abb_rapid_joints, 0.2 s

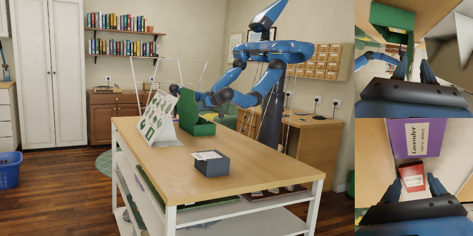R joints 0 38 70 -10 -107 79, 651 -257 860, 2 -17 -99, 99 13 0, 69. L joints 27 53 53 65 -113 -88, 670 304 1030, 13 -87 -48, 99 11 7, 36. Torso joints 613. Base. Camera 1389 1654 1309, -38 -90 -22, -93 38 5
T_ROB_R: MoveAbsJ [0.4,38.1,70.5,-10.1,-106.9,79.0], vmax, fine, tool0;
T_ROB_R: g_MoveTo 69.1;
T_ROB_L: MoveAbsJ [26.7,52.9,52.8,64.8,-113.1,-88.5], vmax, fine, tool0;
T_ROB_L: g_MoveTo 35.9;
Set_torso [613.2];
Set_base [0.0,0.0,0.0];

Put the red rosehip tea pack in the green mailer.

T_ROB_R: MoveAbsJ [0.4,38.1,70.4,-10.1,-106.8,79.0], vmax, fine, tool0;
T_ROB_R: g_MoveTo 49.1;
